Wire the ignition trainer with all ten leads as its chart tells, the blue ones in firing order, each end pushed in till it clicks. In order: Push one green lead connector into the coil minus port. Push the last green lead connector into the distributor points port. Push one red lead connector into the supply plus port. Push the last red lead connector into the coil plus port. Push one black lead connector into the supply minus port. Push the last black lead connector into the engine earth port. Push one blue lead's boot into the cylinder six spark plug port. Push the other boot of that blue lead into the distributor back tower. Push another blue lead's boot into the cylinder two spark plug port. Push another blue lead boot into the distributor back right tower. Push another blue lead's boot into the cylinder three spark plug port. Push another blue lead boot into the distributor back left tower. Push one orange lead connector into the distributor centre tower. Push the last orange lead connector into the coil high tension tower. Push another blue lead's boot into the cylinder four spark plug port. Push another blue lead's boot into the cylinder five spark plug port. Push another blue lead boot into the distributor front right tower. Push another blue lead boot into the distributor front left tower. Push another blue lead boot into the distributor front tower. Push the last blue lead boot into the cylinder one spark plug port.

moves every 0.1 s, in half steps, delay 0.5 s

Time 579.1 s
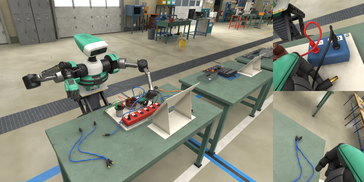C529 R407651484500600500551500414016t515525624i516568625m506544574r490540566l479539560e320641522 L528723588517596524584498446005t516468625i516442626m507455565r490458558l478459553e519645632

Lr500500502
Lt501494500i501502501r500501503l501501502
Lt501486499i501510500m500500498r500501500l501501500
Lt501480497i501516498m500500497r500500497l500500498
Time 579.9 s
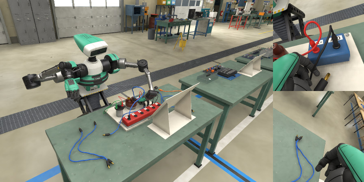C529 R407651484500600500551500414016t515525624i516568625m506544574r490540566l479539560e320641522 L528723588517596524584498446028t515482624i515422625m507457574r490459565l479460559e519645632

L499480502t500508501i499491501m499499501r500500501l500500501
L502474501t500501500i499498500r500500501
L500472500t500498500i500502500m500500501
L497470501e499480506
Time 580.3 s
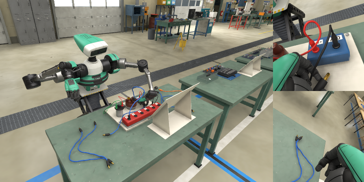C529 R407651484500600500551500414016t515525624i516568625m506544574r490540566l479539560e320641522 L528723588517596524584498446013t515473623i516433624m507457572r490459564l479461558e519645632

L497468501
L499478502500500500500t500499500
L499490502
hold
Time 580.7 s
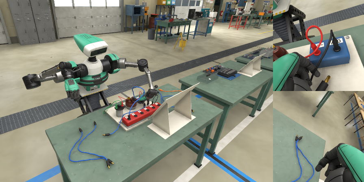C529 R407651484500600500551500414016t515525624i516568625m506544574r490540566l479539560e320641522 L528719588517596524585498447028t515483624i515423625m506456574r490460566l478461560e520643633

L500500500
hold
hold
L499500493504488497500t500496500i500505500
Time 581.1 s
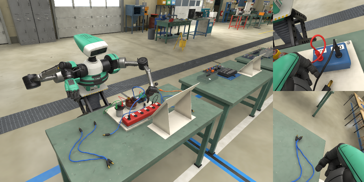C529 R407651484500600500551500414016t515525624i516568625m506544574r490540566l479539560e320641522 L528714588517596523584498446026t515481624i515425625m506457574r490460566l478461560e520641634

L498500486509474495500
L500502482509468495500t500496500i500505500
L500502482509468495500t500497500i500504500
L499502484509470495500t501492498i501508498m500500498r500500498l501500498
L499502484509470495500t500499500i500502500m499500500r501500500l501500500
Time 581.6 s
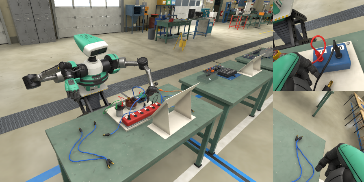C529 R407651484500600500551500414016t515525624i516568625m506544574r490540566l479539560e320641522 L528714588517596524585498447025t515481624i515425625m506457574r490460566l478461560e520641634

L501502485510468494500i500498500m500500501
L500502482510468494500r500500501l500500501
L500502482509470495500
L501502485509472495500t500498500i500502500
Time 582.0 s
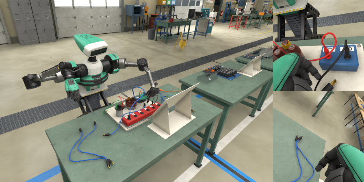C529 R407652484500600500551500414016t515525624i516568625m506544574r490540566l479539560e320641522 L527714584514593534595497468017t515476624i515431626m506457574r490460566l478461560e518643629

L504502491504482497500t500495500i500504500
L506502496501494498500
L507502499t500496500i500504500
L509502500500500500500t500499500i500502500m500500499
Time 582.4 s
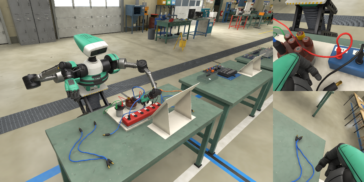C529 R407651484500600500551500414016t515525624i516568625m506544574r490540566l479539560e320641522 L527714581509590543599495491017t515475624i515431625m506457575r490460566l479461560e517645625

L509502500t500494498i500506498m500500498r500500498l500500498
L508502502t499500500i499500500m499500500r500501500l500500499
L504504506t500496499i500505499m500500499r500500499
L501508512t501492498i502508498m500500497r500499498l500499498
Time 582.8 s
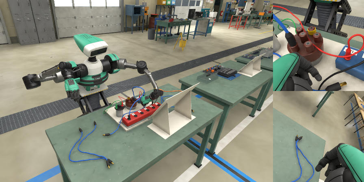C529 R407651484500600500551500414016t515525624i516568625m506544574r490540566l479539560e320641522 L528715579506588547600493501011t515471624i516435625m507457575r490460566l479461560e517646623

L500510513t500501501i500500501m500500501r500500501l500500501
L500510513t500499500i500499500m500500501r500500501
L499508513t499505502i498495502m500500502r500500502
L499508511
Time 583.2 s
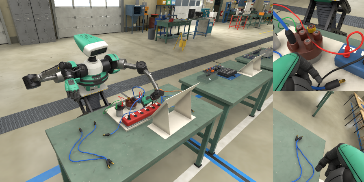C529 R407652484500600500551500414016t515525624i516568625m506544574r490540566l479539560e320641522 L530715580506588547600493501006t515468624i515438625m506457574r490460565l479461559e517647623

L499506511
L498504508i500499500
L499502506
hold
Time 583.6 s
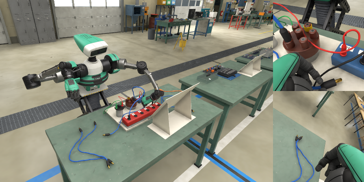C529 R407652484500600500551500414016t515525624i516568625m506544574r490540566l479539560e320641522 L530717582506588547600493501002t515466624i516440625m506457574r490460566l478461559e518647626

hold
hold
L500500500t500505500i499495500
L500504500
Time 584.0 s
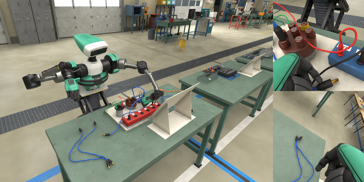C529 R407652484500600500551500414016t515525624i516568625m506544574r490540566l479539560e320641522 L529719584506588547600493501006t515469625i515438626m506457574r490460566l478461560e518647627

L501506503502500501500
L501506503503500499500i500498500
L499506502503500499500
L495506502
L495506502
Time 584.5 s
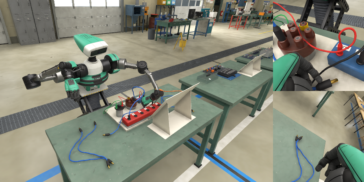C529 R407652484500600500551500414016t515525624i516568625m506544574r490540566l479539560e320641522 L530719584506588547600493501011t515472625i515435625m506457574r490460566l478461560e518648627

L495506502
L495506502
L496506500
L498506499i500499500
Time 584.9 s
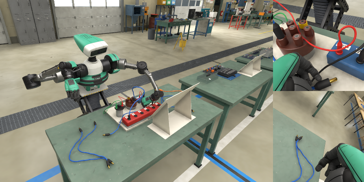C529 R407652484500600500551500414016t515525624i516568625m506544574r490540566l479539560e320641522 L529721585506587548600493501013t515473625i515434625m506457574r490460566l478461560e518648627

L498506499
L500500500
hold
Li499497501
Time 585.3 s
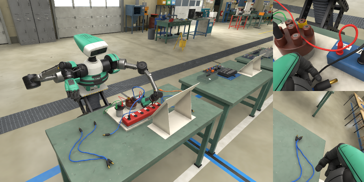C529 R407652484500600500551500414016t515525624i516568625m506544574r490540566l479539560e320641522 L528722585506587548600493501013t515473625i515434625m506457574r490460566l478461560e518649627

hold
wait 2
L502502501499500506500
L502504501499500511500t500496500i499503500
L500504500500500509500t500494500i500506500
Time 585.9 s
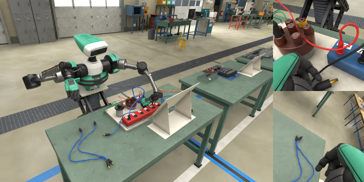C529 R407652484500600500551500414016t515525624i516568625m506544574r490540566l479539560e320641522 L528722585506587548600493501014t515473625i515433626m506457574r490460566l478461560e518649627

Li500506500
L500502500t500494500i501507500
Lt500494500i501507500
Lt499494500
Lt500492498i501508498
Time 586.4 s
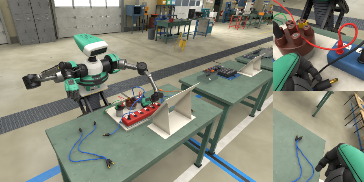C529 R407651484500600500551500414016t515525624i516568625m506544574r490540566l479539560e320641522 L528722585501588548600498501012t515472625i515434626m506457574r490460566l478461560e518651625

Lt501483494i503518494m500500498r500500497l501500498
Lt501475491i504525490m500500497
Lt502474490i505526489m500500497r500500497l501499497
Lm500500497r500500497l501500497
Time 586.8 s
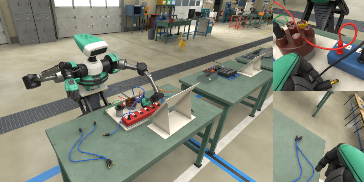C529 R407652484500600500551500414016t515525624i516568625m506544574r490540566l479539560e320641522 L528722585501588548600498501005t516468625i516440627m506457574r490460566l478461560e517651625

Lm500500497r500500497
Lm500500497r500500497l500500498
Lm500500497r500500497l500500498
hold
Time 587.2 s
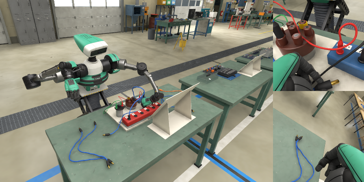C529 R407652484500600500551500414016t515525624i516568625m506544574r490540566l479539560e320641522 L528723585501588548600498501003t516467625i518442627m506457572r490460564l479461558e517651625

L499500502m500500497r500499497l500499498
L502490501
L502476501
L501468498t501481494i503519493m500499498r499499499l500499498
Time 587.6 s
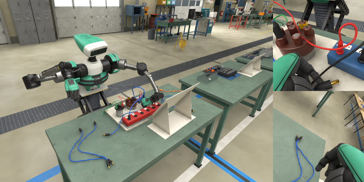C529 R407652484500600500551500414016t515525624i516568625m506544574r490540566l479539560e320641522 L528722585501588548600498501003t516467625i516442626m507457567r490460559l479461554e517651625

L501466498t500486496i502513496m500499498
L502460496498500499500l500499499
L505452494496500500500m500499499r500499499
L508448493493500501500
L508446493491500500500
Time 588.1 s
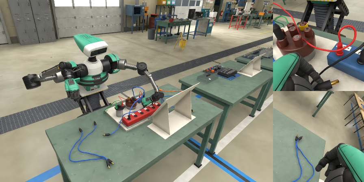C529 R407652484500600500551500414016t515525624i516568625m506544574r490540566l479539560e320641522 L529719585501588548600498501003t516467625i516442626m507456565r490459557l479460552e518649626

L510442487475502501500
L513442482459504503500
L515450483452502504500t502485496i503516495r500499500
L513460482450502503500
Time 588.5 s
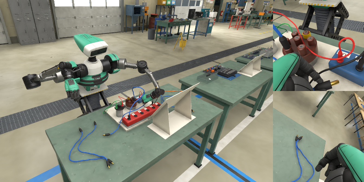C529 R407652484500600500551500414016t515525624i516568625m506544574r490540566l479539560e320641522 L529710584501589546600498501004t515467625i515441627m507455563r490458556l478458551e518645628

L514472480448502502500t502483495i503518494
L512480479448504502500t502481493i503520492
L511486481448504502500t502479492i503522491
L512490479447502504500t503477491i504524490
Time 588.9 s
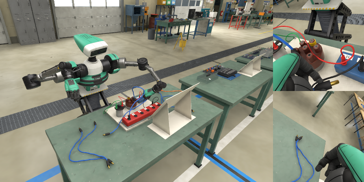C529 R407652484500600500551500414016t515525624i516568625m506544574r490540566l479539560e320641522 L532699580500597525600500500004t515467625i515441627m507455563r490458556l478458551e520640637

L512494479449502505500t503474490i504525489e501510540
L515498478449504505500e498512537
L516500476448504502500e500524533
L517504477448502502500e500528529
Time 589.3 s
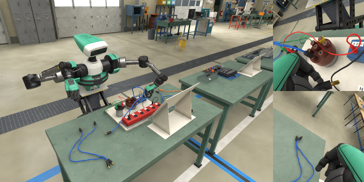C529 R407652484500600500551500414016t515525624i516568625m506544574r490540566l479539560e320641522 L534694574499599488600501497004t515466625i516442627m507455563r490457556l478458551e521640649

L521506474447502504500t504478493i502522491
L521506474447502504500t506476491i503524489
L519514478454502503500t506475491i499525489
L518514480463502503500t510481493i494522490
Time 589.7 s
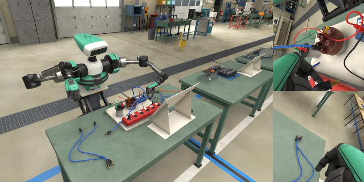C529 R407652484500600500551500414016t515525624i516568625m506544574r490540566l479539560e320641522 L537693568495587452600502494003t514466625i517442627m507455563r490457556l478458551e522644656

L515518483475502501500t513482494i499520492
L510518489487500500500t512488497i500514495r500500499
L503512495i502513496
L500502500498500499500
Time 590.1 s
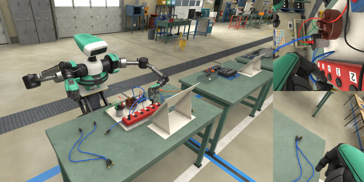C529 R407652484500600500551500414016t515525624i516568625m506544574r490540566l479539560e320641522 L541693561493563423600501491000t509463624i523443627m507455563r490457556l478458551e521650659

Lt502485496
L500500500
hold
Lt500487496i502515495
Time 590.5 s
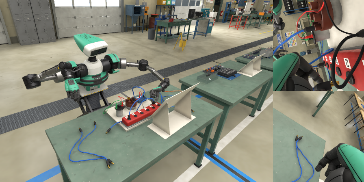C529 R407652484500600500551500414016t515525624i516568625m506544574r490540566l479539560e320641522 L543697557491550414600500490004t516467625i516442627m507455563r490457556l478458551e521654656

hold
L499498502
hold
hold
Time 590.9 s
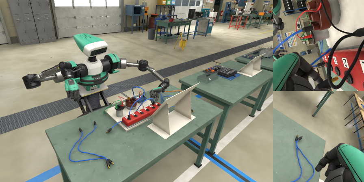C529 R407651484500600500551500414016t515525624i516568625m506544574r490540566l479539560e320641522 L543697557491550414600500490004t517466625i515441627m507455563r490457556l478458551e521654656

hold
hold
hold
hold
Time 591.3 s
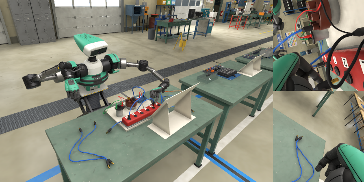C529 R407652484500600500551500414016t515525624i516568625m506544574r490540566l479539560e320641522 L543697557491550414600500490004t516467625i515441627m507455563r490457556l478458551e521654656

hold
hold
hold
hold
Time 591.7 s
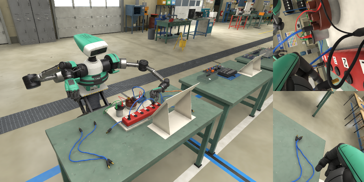C529 R407652484500600500551500414016t515525624i516568625m506544574r490540566l479539560e320641522 L543697557491550414600500490004t516467625i515441627m507455563r490457556l478458551e521654656

hold
hold
hold
Lt501486496
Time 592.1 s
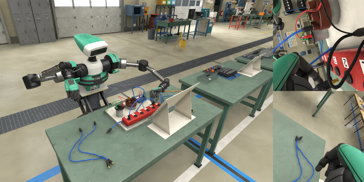C529 R407652484500600500551500414016t515525624i516568625m506544574r490540566l479539560e320641522 L543697557491550414600500490004t515467625i515441627m507455563r490457556l478458551e521654656

hold
hold
hold
hold
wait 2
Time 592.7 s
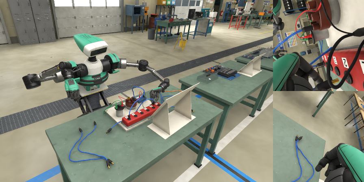C529 R407652484500600500551500414016t515525624i516568625m506544574r490540566l479539560e320641522 L543697557491550414600500490004t515467625i515441627m507455563r490457556l478458551e521654656

hold
hold
hold
hold
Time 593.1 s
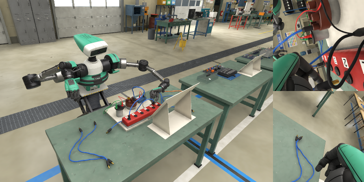C529 R407652484500600500551500414016t515525624i516568625m506544574r490540566l479539560e320641522 L543697557491550414600500490004t514467625i515441627m507455563r490457556l478458551e521654656

hold
hold
hold
hold
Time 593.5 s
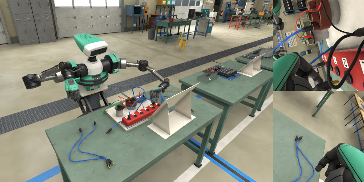C529 R407652484500600500551500414016t515525624i516568625m506544574r490540566l479539560e320641522 L543697557491550414599500490004t514467625i515441627m507455563r490457556l478458551e521654656

hold
hold
hold
hold
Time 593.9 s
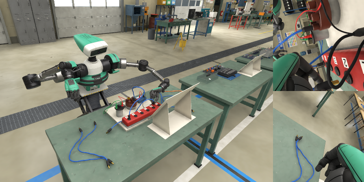C529 R407652484500600500551500414016t515525624i516568625m506544574r490540566l479539560e320641522 L543697557491550414599500490004t514467625i515441627m507455563r490457556l478458551e521654656

hold
hold
hold
hold
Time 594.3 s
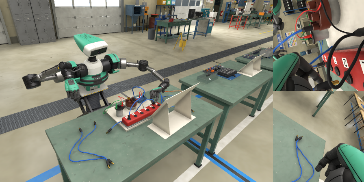C529 R407652484500600500551500414016t515525624i516568625m506544574r490540566l479539560e320641522 L543697557491550414599500490004t514467625i515441627m507455563r490457556l478458551e521654656

hold
hold
hold
hold
hold
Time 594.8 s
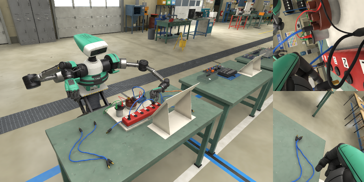C529 R407652484500600500551500414016t515525624i516568625m506544574r490540566l479539560e320641522 L543697557491550414600500490004t514467625i515441627m507455563r490457556l478458551e521654656

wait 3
L501502503501500503500t503487496i502513496
L505504504500500504500
L506506507499500506500t503488496i502512496
L506506507501500507500t503488497r500500501
